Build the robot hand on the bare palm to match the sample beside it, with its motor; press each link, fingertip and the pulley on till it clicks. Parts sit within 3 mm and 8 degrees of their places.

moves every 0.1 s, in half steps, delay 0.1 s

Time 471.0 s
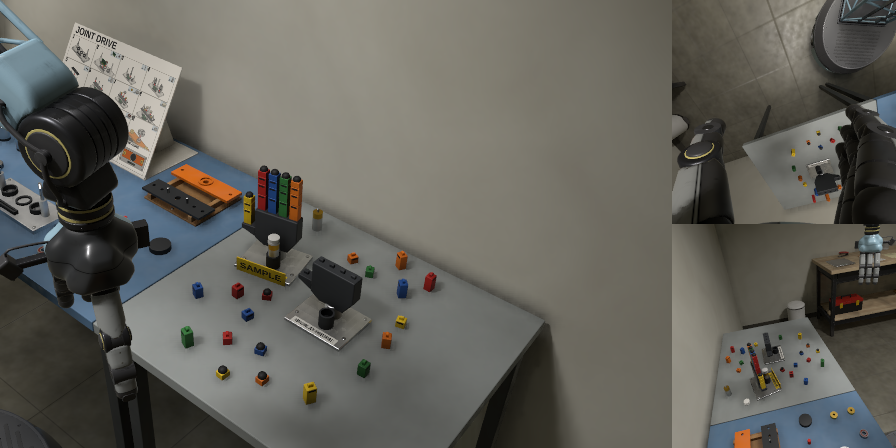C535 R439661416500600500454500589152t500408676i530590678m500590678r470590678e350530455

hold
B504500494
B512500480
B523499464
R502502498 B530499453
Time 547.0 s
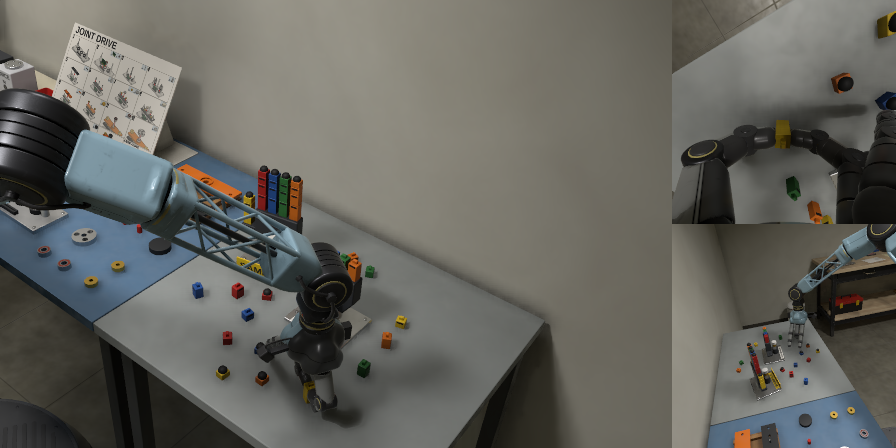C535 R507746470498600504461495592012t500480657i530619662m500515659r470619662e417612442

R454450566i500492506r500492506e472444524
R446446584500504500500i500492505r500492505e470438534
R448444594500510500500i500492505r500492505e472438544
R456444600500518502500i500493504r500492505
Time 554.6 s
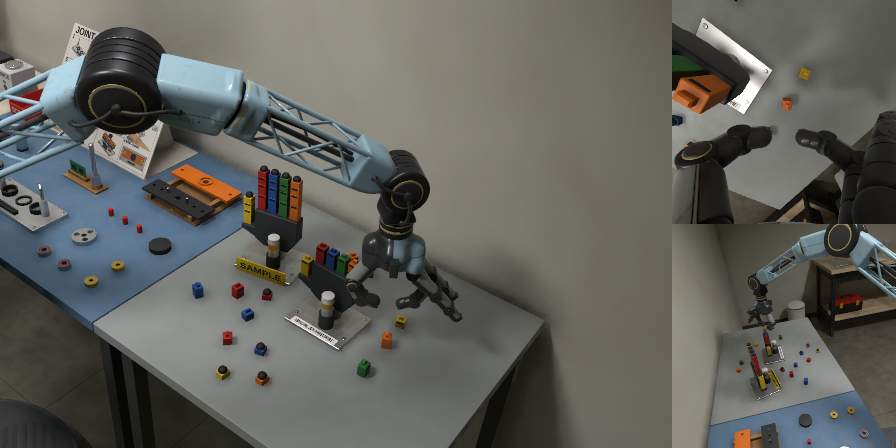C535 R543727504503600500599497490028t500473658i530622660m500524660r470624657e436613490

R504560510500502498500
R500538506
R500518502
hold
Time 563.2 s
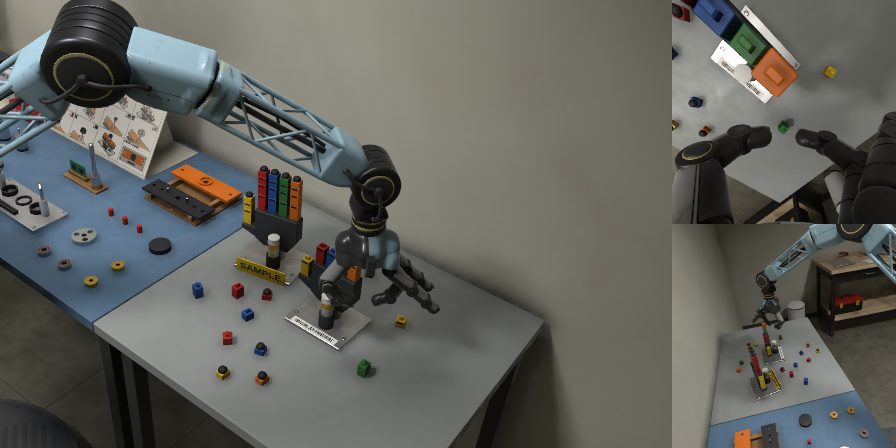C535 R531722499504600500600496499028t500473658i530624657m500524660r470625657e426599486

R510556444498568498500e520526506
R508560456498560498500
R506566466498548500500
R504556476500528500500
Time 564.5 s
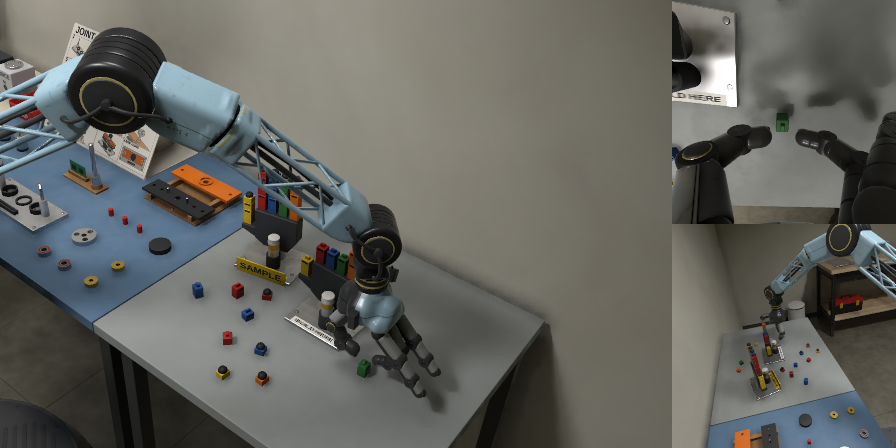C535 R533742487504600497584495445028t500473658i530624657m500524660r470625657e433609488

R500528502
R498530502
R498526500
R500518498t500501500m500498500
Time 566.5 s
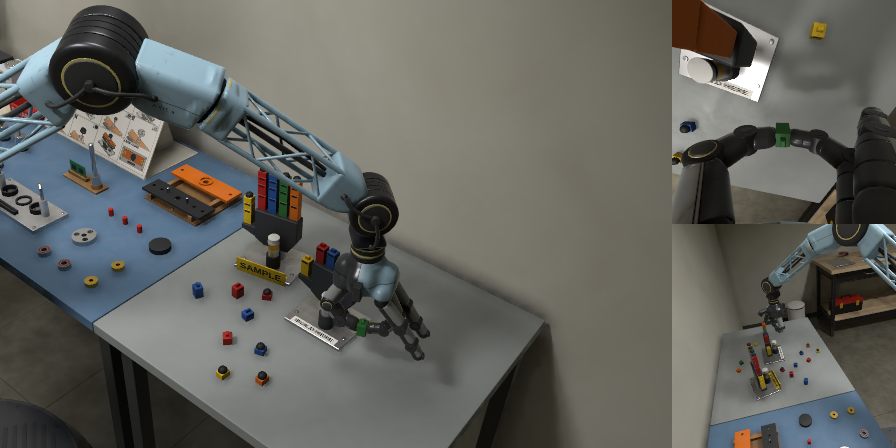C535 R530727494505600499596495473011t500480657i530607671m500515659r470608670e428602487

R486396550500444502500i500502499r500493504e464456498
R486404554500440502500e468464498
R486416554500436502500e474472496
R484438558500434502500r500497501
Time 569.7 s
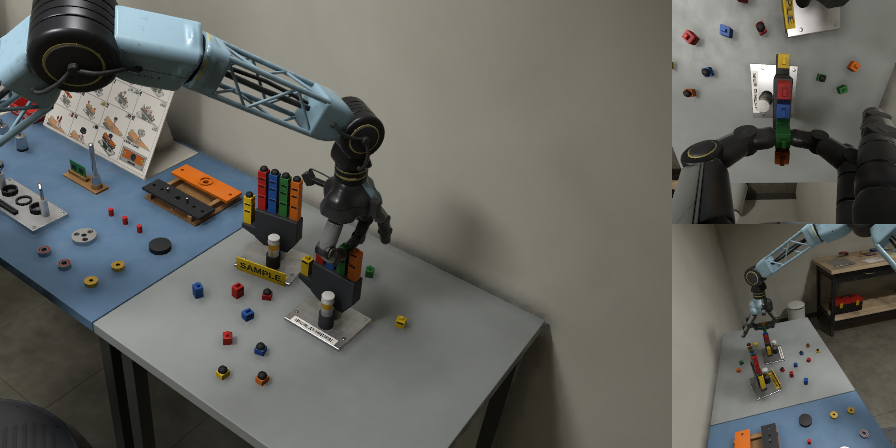C535 R522709524503600503561496579012t500480657i530608670m500515659r470594676e421593486

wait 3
R500498500
R500496500
R500494500
hold
hold
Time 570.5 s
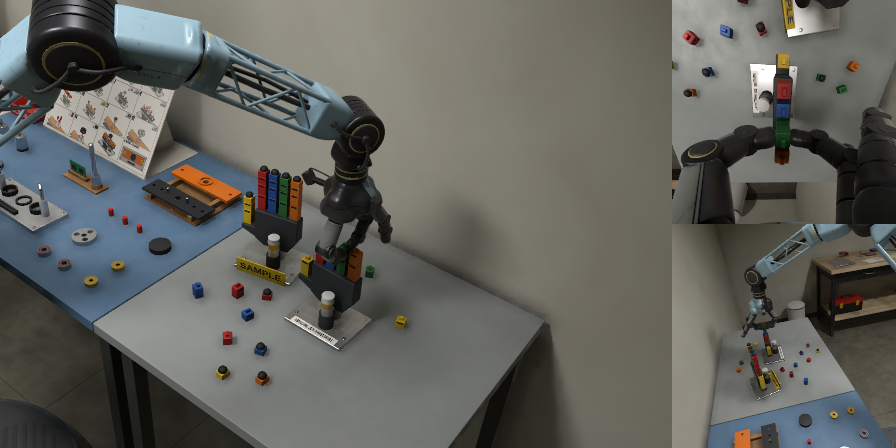C535 R522709524503600503561496579011t500480657i530608670m500515659r470594676e421593486

Rt500511494m500482490
R500494500t500504498m500493497
Rt500499500m500499500
Rm500500499
Rt500500499m500500499
Rt500500499m500500499
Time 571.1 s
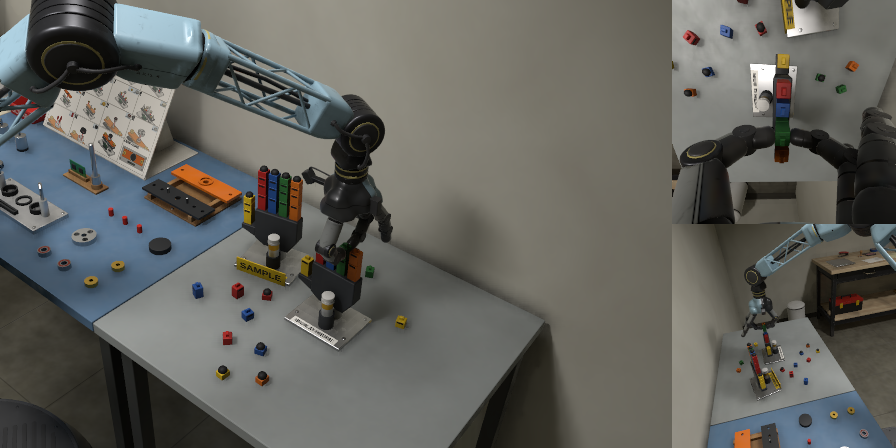C535 R522709524503600503561496579015t500478658i530608670m500516661r470594676e421593486

Rt500498499i500501499m500503499r500502499
Rt500493500i500506496m500508499r500511495
Rt500492500i500509493m500509499r500520489
Rt500496500i500510492m500506500
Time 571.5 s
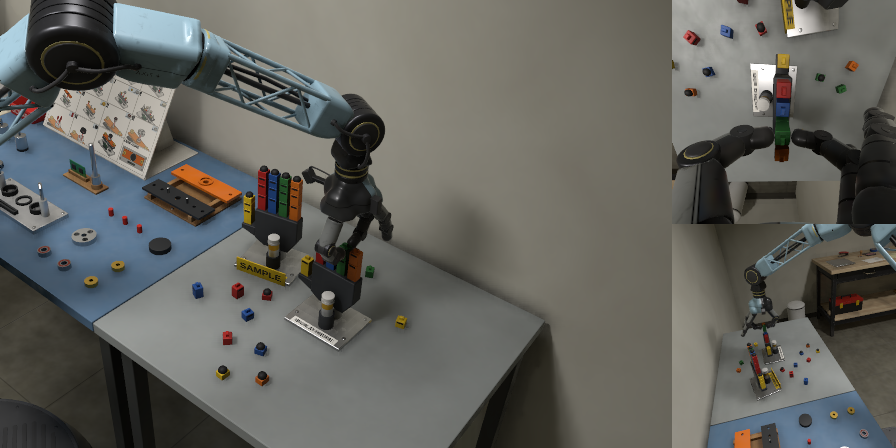C535 R522708524503600503561496579023t500474657i530611668m500521659r470600673e421593486

R498496500t500500501i500509492m500502501r500515490
R498482498502498502500t500502500i500509493r500512491
R492468496502494502500r500510493
R472472486500482500500t500501500i500504497
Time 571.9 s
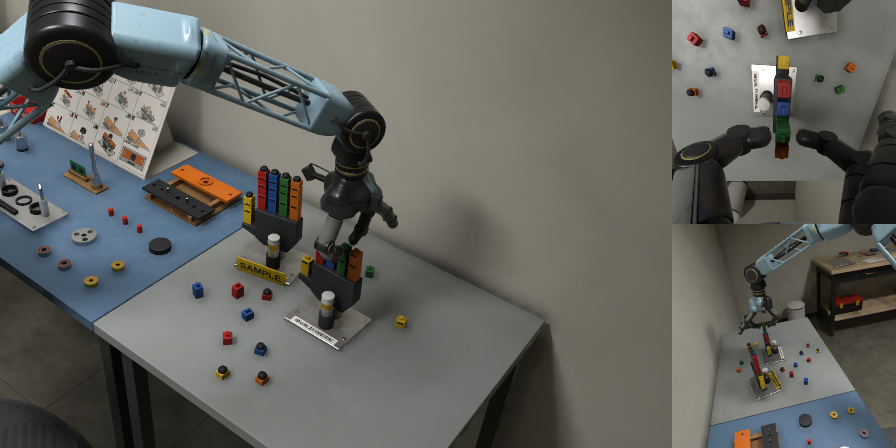C535 R521706524502600504560495580029t500473658i530622659m500525660r470620661e420592486

R448488480500468498500r500503497
R424512472500452500500
R410532468500442500500r500501499
R406544476500436500500
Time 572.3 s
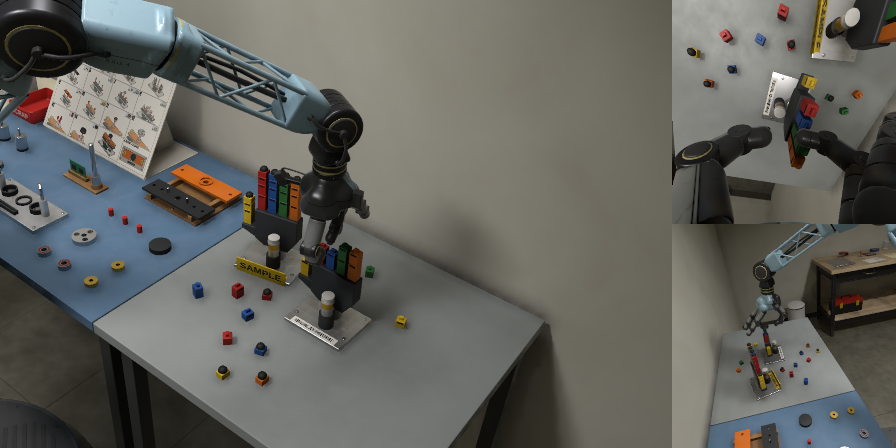C535 R509706519501600504536495593028t500473658i530625657m500525660r470624657e413586480

R408546488500434500500e470486456
R412552508500434502500e480494464
R416552524500436502500e490500476
R422552544500436500500e500506488
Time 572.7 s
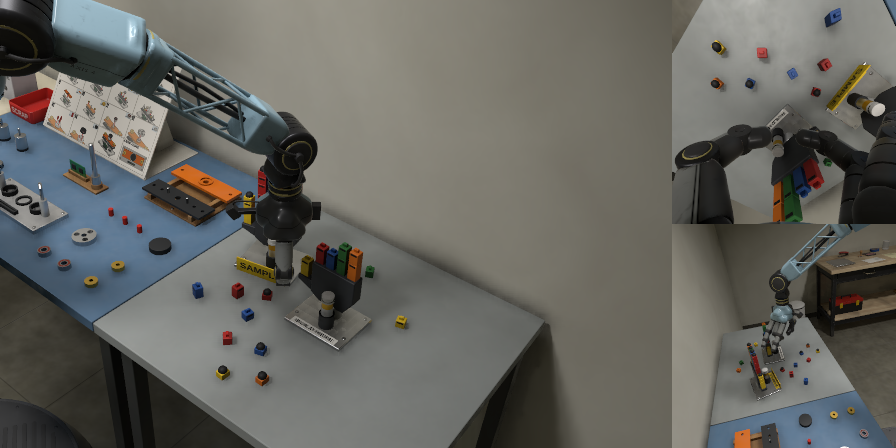C535 R490716518500600505487495599028t500473658i530625657m500525660r470625657e406582471

R428552556500436500500e510510496
R434556568500438500500e522516506
R440558572500444502500e532522514
R450564564500454502500e540530518
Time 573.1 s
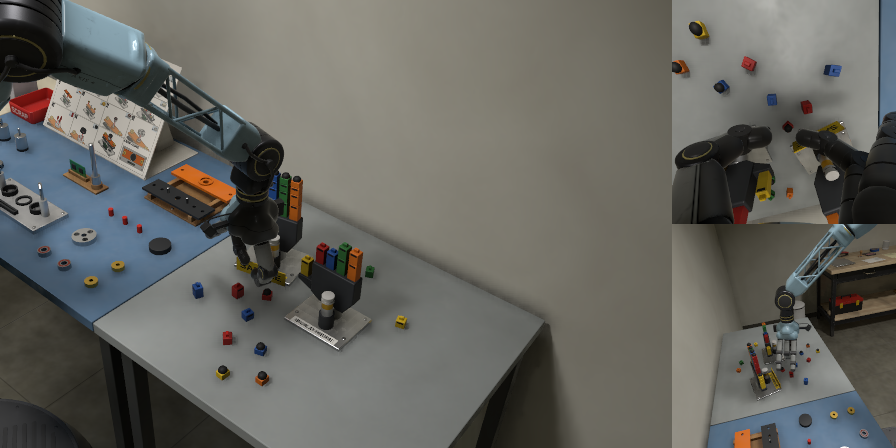C535 R474728530498600504444496582028t500473658i530625657m500525660r470625657e407584471

R464566548500466500500e542534516
R482556526502482500500e534528512
R494538508502494500500e522518506
R498516500e508510500
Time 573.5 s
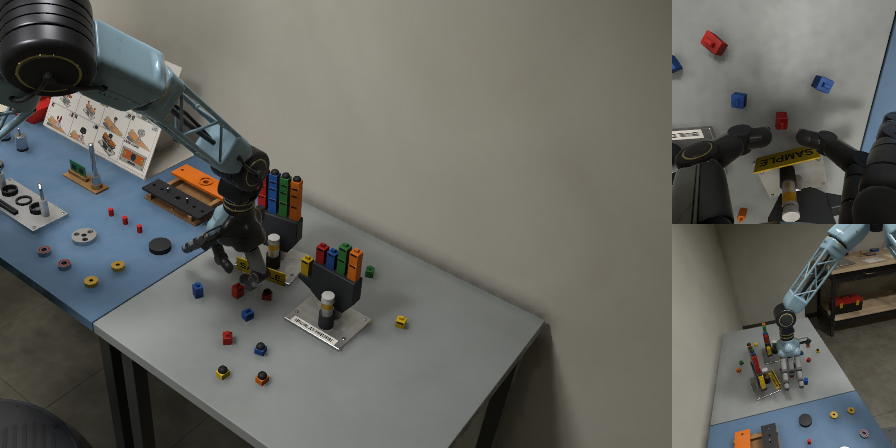C535 R468740539497600503427495569028t500473658i530625657m500525660r470625657e415590474

R498504498
hold
hold
hold
R502508500
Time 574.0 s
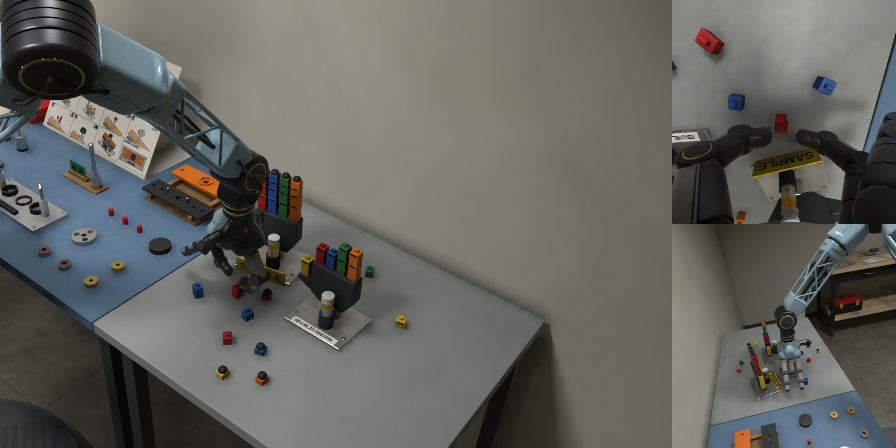C535 R468742538497600503427495569028t500473658i530625657m500525660r470625657e416591474

R504516498
R504528498
R502532500
R500528502
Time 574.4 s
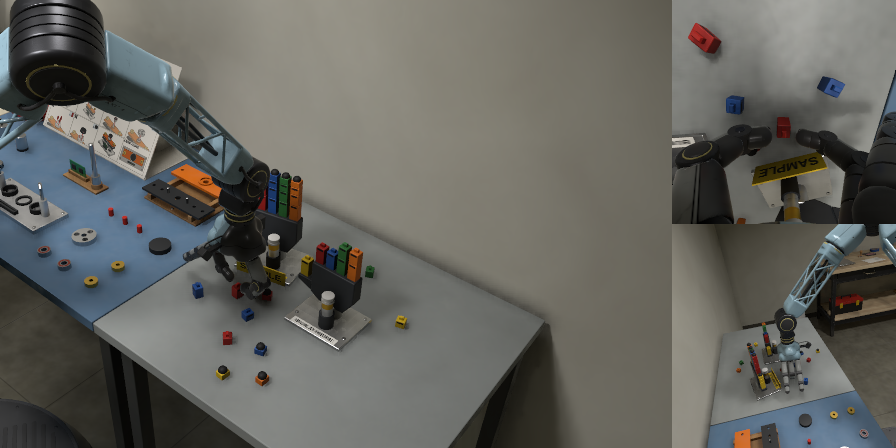C535 R469746538497600504428495569028t500473658i530625657m500525660r470625657e418593475

R498518500t500501500m500498500
R498508500t500505500m500495500
R500504500m500495500
Rm500495500
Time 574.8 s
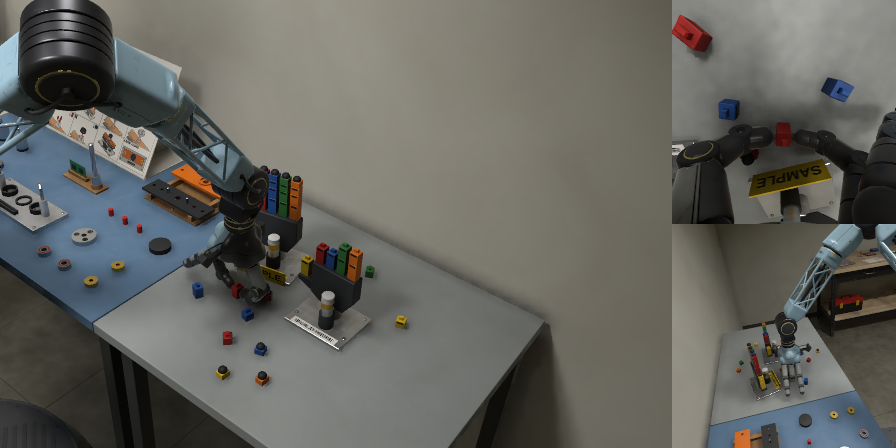C535 R468750538497600504428495569023t500475658i530625657m500522660r470625657e421596476

Rt500503500m500495500
Rt500503500m500495500
Rt500503500m500495500
Rt500501499m500496498
Rt500506496i500497503m500487493r500494505
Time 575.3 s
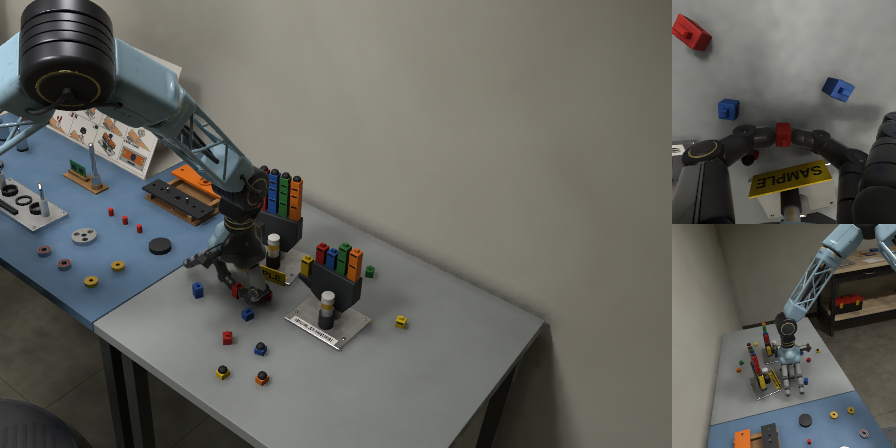C535 R469750538497600504428495569015t500479658i530625657m500517661r470625657e421596476

R500498500t500512493i500493506m500480487r500493506
R500482500t500513492i500491508m500478486r500493506
R502462498500502500500t500515492i500492506m500477486r500492506
R506432490500508500500i500492506m500478487r500492506
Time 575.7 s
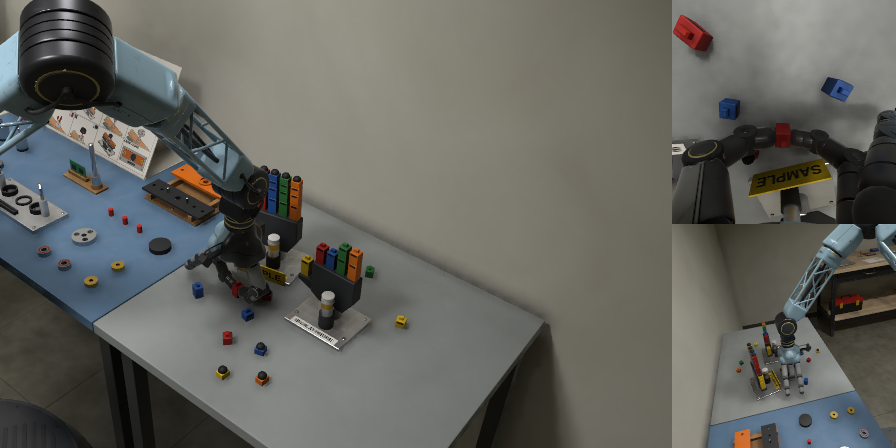C535 R469748538497600503427495569012t500480657i530619662m500515659r470619662e420595476

R514410478500518500500t500514493i500493505r500492506
R530406458500534500500i500497502r500492505
R544420442500550502500r500492505
R556436436500560502500r500492505
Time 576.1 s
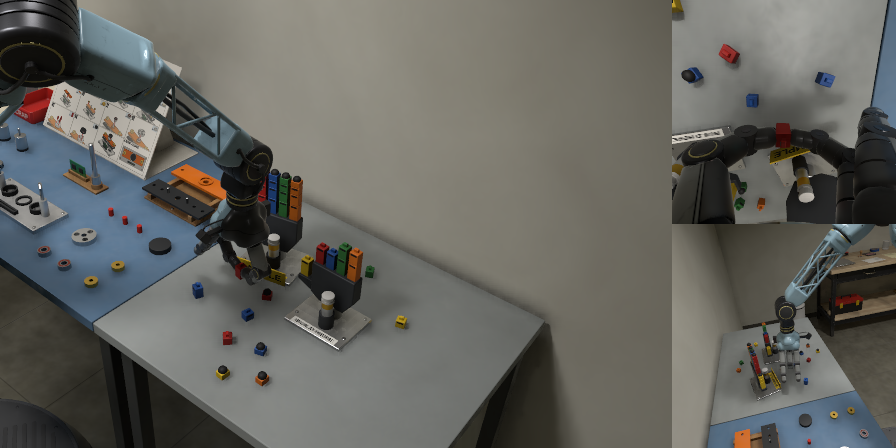C535 R472731533498600504438496578011t500480657i530607671m500515659r470610669e410585473

R560446442500564502500r500492505e480486494
R562452456500566502500e492492504
R566454472498568500500e500494518
R570454494498568500500e510496532
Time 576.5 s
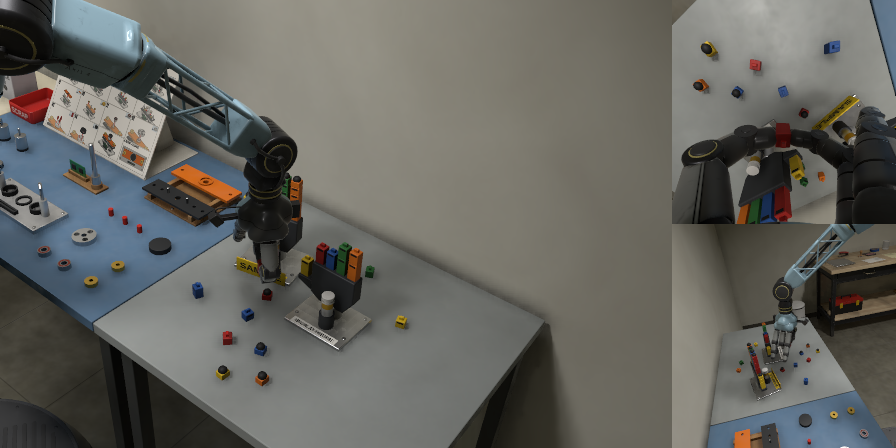C535 R484719522499600505480495598011t500480657i530605672m500515659r470600674e405582472

R572456514500566500500
R572458530500564500500
R572460540498562500500
R564468544498554500500
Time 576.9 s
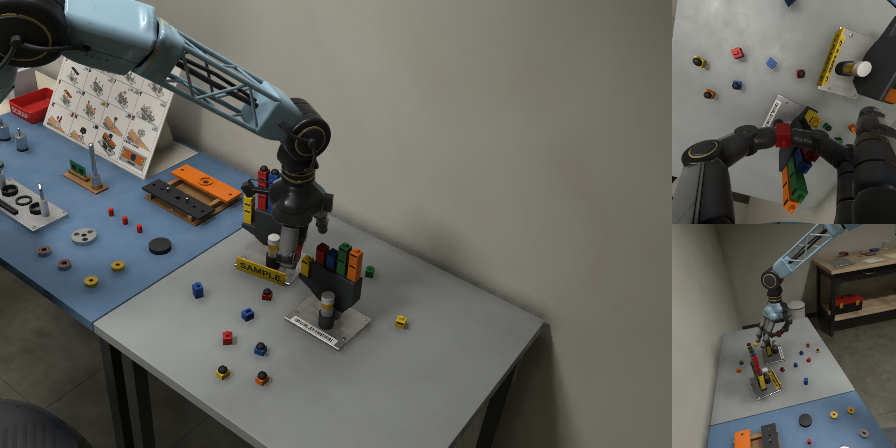C535 R499710523501600505529495595011t500480657i530605672m500515659r470599675e408582480

R552480538500544498500
R532494524500528498500
R516504512500514498500
R506508504
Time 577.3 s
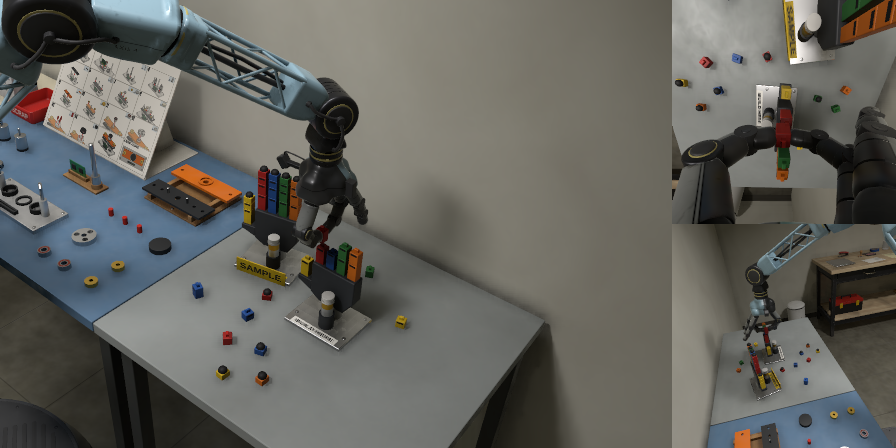C535 R511705531502600504559496581011t500480657i530605672m500515659r470599675e414585489

R502506500
hold
hold
hold
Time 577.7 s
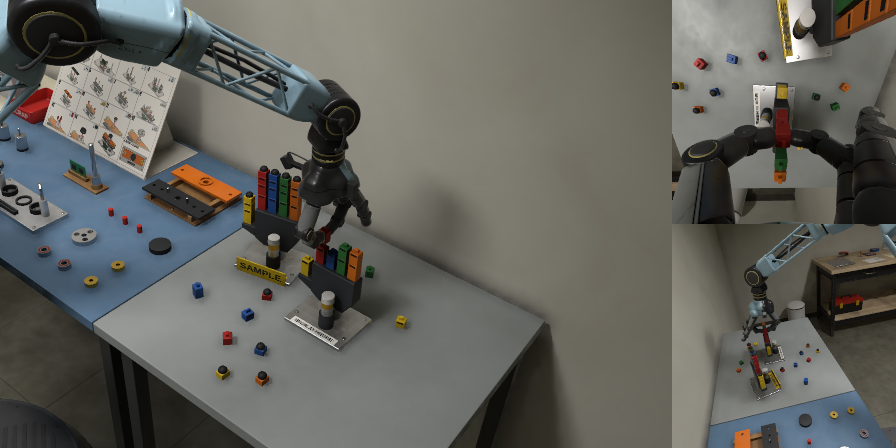C535 R512706532503600504560496580011t500480657i530605672m500515659r470599675e415586489

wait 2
R498502500500502500500
R498504502
R498506502500502500500
R500510500
